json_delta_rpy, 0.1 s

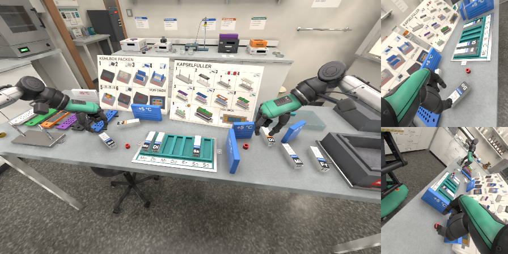R 484 -234 1015, 1 0 -100, 1 100 0, 17, tips 15 25 124, 15 70 126, 6 43 74, -10 40 66, -22 39 59. L 532 407 971, -1 -1 -100, -64 77 0, 17, tips 15 -24 124, 15 -69 125, 7 -43 74, -10 -40 66, -22 -39 59. Base. Head 3 36. Camera 126 4 1343, 75 4 -66, 5 -100 0

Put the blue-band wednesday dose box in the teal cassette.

{"right": {"position": {"x": -2.2, "y": -22.9, "z": -7.9}, "rotation": {"roll": 0.1, "pitch": 0.1, "yaw": 0.5}}}
